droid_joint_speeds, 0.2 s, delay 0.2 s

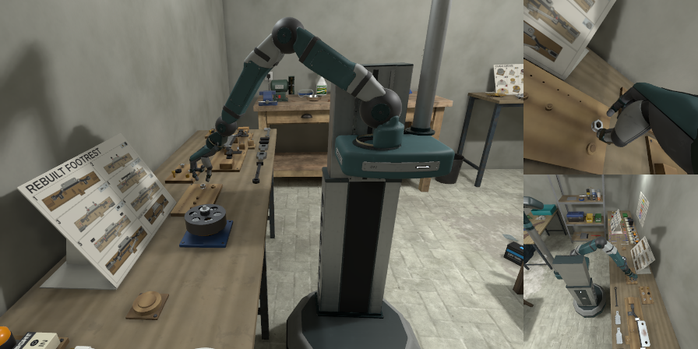R joints 104 47 100 -4 0, -74 -598 53, 0 0 -100, -24 -97 0, 17, tips 15 24 124, 15 69 126, 6 43 74. Torso joints 699. Base. Camera 966 -264 508, -92 -9 -39, -8 100 -4

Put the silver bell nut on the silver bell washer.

[-0.01, 0.10, -0.02, -0.08, 0.01, 0.83, 0.000, 0.000, 0.000, 0.000, 0.000, 0.000, 0.000, 0.000, 0.000, 0.000, 0.000, 0.000, 0.00]
